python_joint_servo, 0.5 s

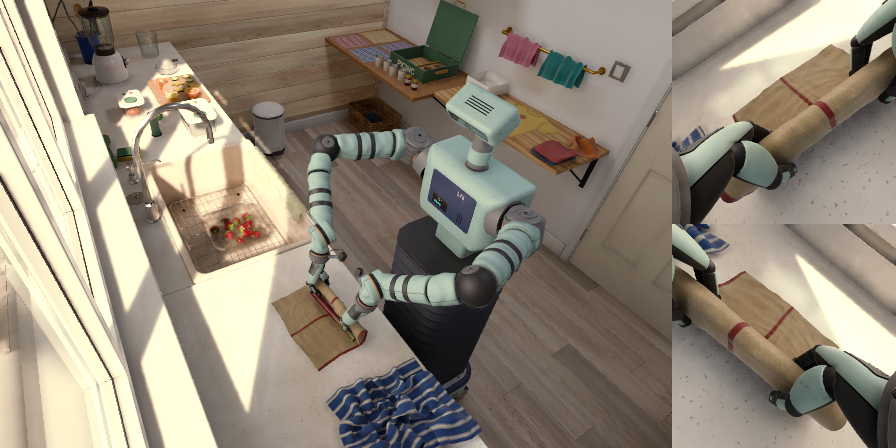R joints 90 43 -104 92 100 -52 85, 474 -71 951, -42 16 -89, 91 10 -41, 6, tips 13 32 103, 17 51 105, 3 49 104. L joints 95 43 -110 100 93 -50 107, 457 74 952, -38 -25 -89, -90 -10 42, 5, tips 13 -37 102, 17 -59 105, 4 -52 104. Torso joints 339. Base. Camera 966 700 2063, -41 -62 -67, -86 51 6
right.servo_j([1.578, 0.743, -1.814, 1.613, 1.741, -0.911, 1.475])
right.gripper.move(0.006)
right.move_thumb(0.013, 0.032, 0.103)
right.move_index(0.017, 0.051, 0.105)
right.move_middle(0.003, 0.049, 0.104)
left.servo_j([1.660, 0.755, -1.926, 1.737, 1.620, -0.875, 1.867])
left.gripper.move(0.005)
left.move_thumb(0.013, -0.037, 0.102)
left.move_index(0.017, -0.059, 0.105)
left.move_middle(0.004, -0.052, 0.104)
torso.move(0.339)
base.move(0.000, 0.000, 0.000)

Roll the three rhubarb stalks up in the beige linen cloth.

right.servo_j([1.572, 0.793, -1.847, 1.790, 1.332, -0.860, 1.797])
right.gripper.move(0.000)
right.move_thumb(0.013, 0.039, 0.101)
right.move_index(0.018, 0.045, 0.103)
right.move_middle(0.003, 0.050, 0.104)
left.servo_j([1.655, 0.765, -1.948, 1.889, 1.248, -0.937, 2.225])
left.gripper.move(0.008)
left.move_thumb(0.012, -0.030, 0.104)
left.move_index(0.017, -0.051, 0.106)
left.move_middle(0.004, -0.049, 0.105)
